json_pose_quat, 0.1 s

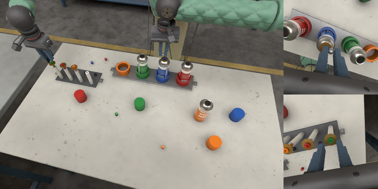R 632 -630 165, 0 0 -100, -15 -99 0, 26. L 607 -84 201, 6 0 -100, 0 -100 0, 13. Base. Camera 1180 -114 764, -52 -7 -85, -9 100 -3
{"right": {"position": [0.632, -0.630, 0.165], "rotation": [0.001, 0.997, -0.076, 0.001], "gripper": 0.026}, "left": {"position": [0.607, -0.084, 0.201], "rotation": [0.001, 0.999, 0.001, 0.032], "gripper": 0.013}, "base": [0.000, 0.000, 0.000]}

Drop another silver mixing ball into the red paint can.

{"left": {"position": [0.609, -0.028, 0.208], "rotation": [0.001, 1.000, 0.001, 0.018], "gripper": 0.010}}
